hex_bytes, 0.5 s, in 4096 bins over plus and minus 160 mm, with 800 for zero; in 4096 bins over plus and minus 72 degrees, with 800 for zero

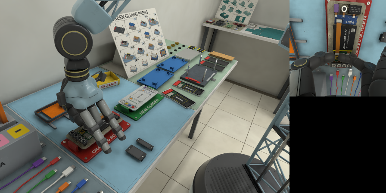R -145 437 453, 3 100 -1, 82 -3 -57, 6, tips 0 -19 157, 30 123 158, 0 11 158, -30 123 158. Camera 1285, 5 56 83, 100 -10 0

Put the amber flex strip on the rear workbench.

7FF7F9822800800800EFC80080280E8008177E280083F8168008177E2
